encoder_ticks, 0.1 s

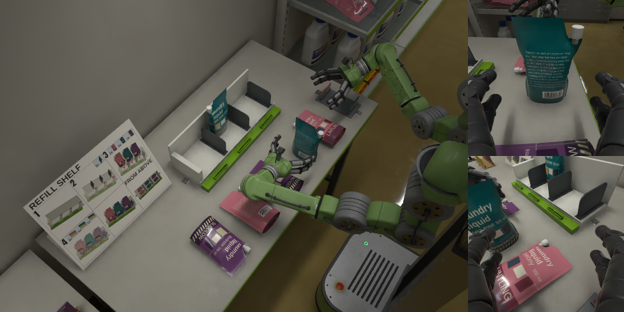R joints 30 -15 61 61 101 -116 61, 558 -211 956, 49 74 -46, 80 -59 -10, 125, tips 19 -71 146, 18 70 146, -18 69 147, -18 -70 147. L joints 14 -8 67 28 118 -130 40, 509 67 924, -1 -95 -31, -100 1 0, 124, tips 19 70 147, 18 -70 146, -18 -70 147, -18 70 146. Torso joints 687. Base. Camera 147 899 2195, 34 -45 -83, -80 -60 0
2384,1880,2737,2741,3200,734,2743,125,19,-71,146,18,70,146,-18,69,147,-18,-70,147,2209,1961,2811,2366,3388,572,2498,124,19,70,147,18,-70,146,-18,-70,147,-18,70,146,687,0,0,2048

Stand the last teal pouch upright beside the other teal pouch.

2362,1949,2709,2626,3372,562,2695,125,19,-71,146,18,70,147,-18,69,147,-18,-70,147,2209,1962,2811,2366,3388,572,2498,125,19,70,146,18,-70,146,-18,-70,147,-18,70,146,687,0,0,2048
